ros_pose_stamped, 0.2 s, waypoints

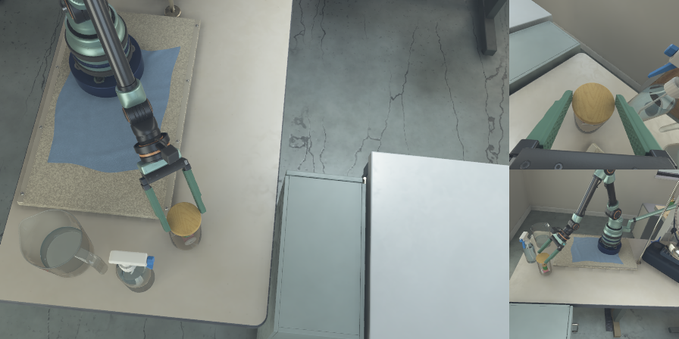R 258 -406 138, 41 -65 -64, -79 -60 10, 69. Camera 383 -712 1166, 1 38 -92, 99 9 5
pose: {position: {x: 0.2576, y: -0.4060, z: 0.1380}, orientation: {x: 0.819, y: -0.385, z: 0.359, w: 0.228}}
gripper: {position: 0.0691}

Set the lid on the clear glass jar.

pose: {position: {x: 0.2536, y: -0.4073, z: 0.1401}, orientation: {x: 0.824, y: -0.379, z: 0.353, w: 0.228}}
gripper: {position: 0.0592}
